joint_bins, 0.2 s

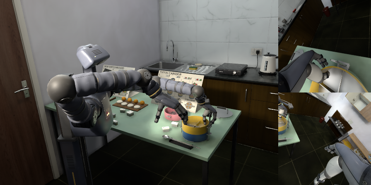R joints -6 130 26 121 105 -56 50, 463 -270 323, 0 0 -100, 100 0 0, 96, tips 15 -12 123, 21 106 124, 4 106 125, -13 107 122, -28 104 102. L joints 86 22 -88 60 64 -74 58, 705 157 85, -18 -5 -98, -94 -27 19, 19, tips 15 -29 124, 23 -64 125, 7 -64 125, -10 -41 62, -22 -39 56. Torso joints 629. Base. Camera 440 -1147 764, -11 94 -33, 99 9 -7

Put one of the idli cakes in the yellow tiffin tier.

128 128 128 128 128 128 128 255 128 128 128 128 128 128 128 128 128 128 128 128 128 128 128 133 129 131 130 130 121 125 51 128 128 128 128 128 128 128 127 128 128 128 129 128 128 129 128 128 128 128
